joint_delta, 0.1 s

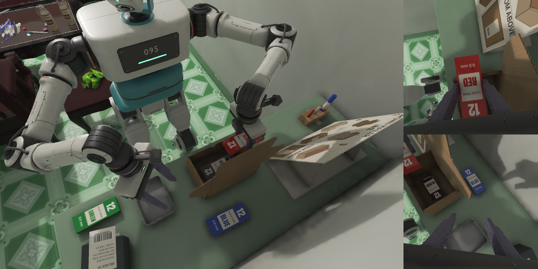R joints 72 38 -49 101 -104 96 7, 536 -143 183, 29 30 -91, 72 -69 0, 72. L joints 99 32 -90 92 -88 103 147, 486 181 142, 1 18 -98, 100 -4 0, 57. Torso joints 288. Base. Camera 720 -167 792, -43 29 -86, 50 87 5

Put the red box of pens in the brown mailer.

R498500500501499499500500 L513417474448519474535497 T501 B500500500
